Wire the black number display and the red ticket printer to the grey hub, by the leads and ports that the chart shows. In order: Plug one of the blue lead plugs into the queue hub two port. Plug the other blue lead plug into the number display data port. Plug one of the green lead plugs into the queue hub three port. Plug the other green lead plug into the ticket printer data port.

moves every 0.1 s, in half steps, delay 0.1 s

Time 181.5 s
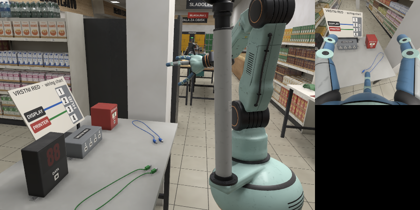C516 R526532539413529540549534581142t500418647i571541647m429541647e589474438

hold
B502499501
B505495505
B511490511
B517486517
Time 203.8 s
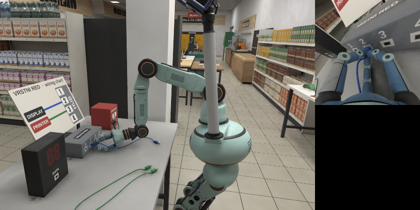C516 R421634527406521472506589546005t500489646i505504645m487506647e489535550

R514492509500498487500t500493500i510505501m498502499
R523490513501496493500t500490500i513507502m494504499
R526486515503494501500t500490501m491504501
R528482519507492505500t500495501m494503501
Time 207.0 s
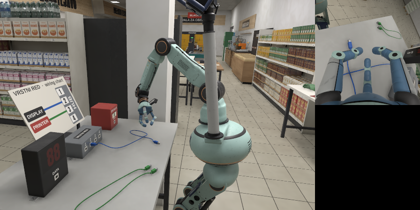C516 R490618563523555419411479460027t500479646i519511647m481511646e513508591

R527538508499454523500
R518542499498456522500
R512542493498462517500
R507538492499470514500
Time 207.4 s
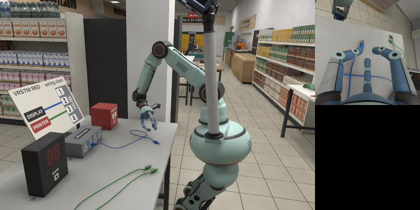C516 R495625565538559428431466436027t500479646i519511647m481511646e508513590

R505532493499478510500
R503526494499486507500
R503516496499494503500
hold
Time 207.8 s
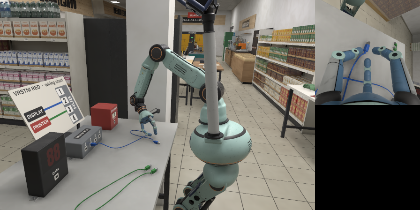C516 R497633564545561435446460426027t500479646i519511647m481511646e504517588

R500500500500500500500
hold
R499500498
R502502487
R506506474500498500500
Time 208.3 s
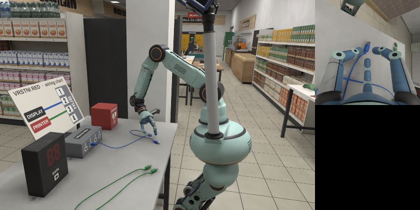C516 R497633563545561435446460426027t500479646i519511647m481511646e504518588

R507510467
R507512467500498500500
R509520475500498500500
R510526481
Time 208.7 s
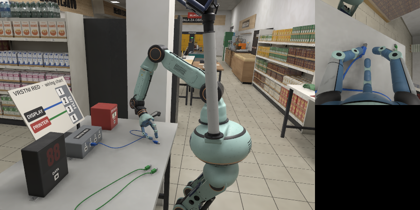C516 R498635556546561436448460425027t500479646i519511647m481511646e502518584

R508524489500498500500
R504520495
R504512498
hold
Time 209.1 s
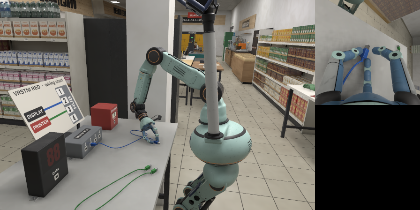C516 R500640554547561436449460424027t500479646i519511647m482511646e500521584

hold
Rt500503501i496498500m503497500
R499502498
Rt500504500i496497500m504498500
Rt500505500i496497500m504498500
